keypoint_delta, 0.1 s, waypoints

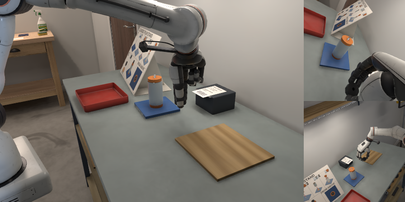R 78 333 755, 1 100 0, 13 0 99, 30, tips 22 41 176, 34 92 178, 9 92 178, -14 61 80, -31 59 73. Base. Camera 1271, -2 41 91, 100 6 0

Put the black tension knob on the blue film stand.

R482476541508501515488501487t502517496i499491498m500493497r499500500l501500501 B500501500
